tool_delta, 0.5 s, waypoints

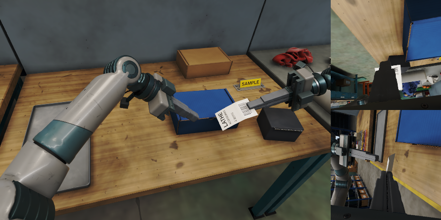R 289 418 474, -92 37 -14, 37 93 6, 0. L 109 446 447, 76 64 12, -15 0 99, 0. Base. Camera 612, 4 69 73, 100 -5 0

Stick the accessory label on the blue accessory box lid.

R500499500500500500500 L500500500 B608513513
